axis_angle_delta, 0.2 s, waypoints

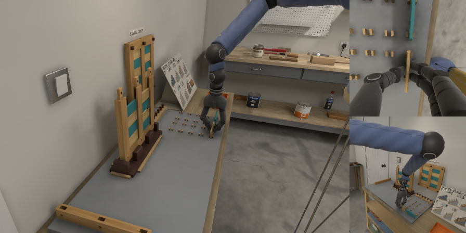R 572 -381 58, -3 1 -100, -100 0 3, 5, tips 0 -15 177, 15 13 178, -15 13 178. Base. Camera 492 643 637, 23 -85 -46, -96 -28 4

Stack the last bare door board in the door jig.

position: 0.0 -0.1 0.6; gripper: 0.0; thumb: 0.0 0.8 -0.3; index: 0.0 -0.5 -0.2; middle: 0.0 -0.5 -0.2
base: 0.0 0.0 0.0
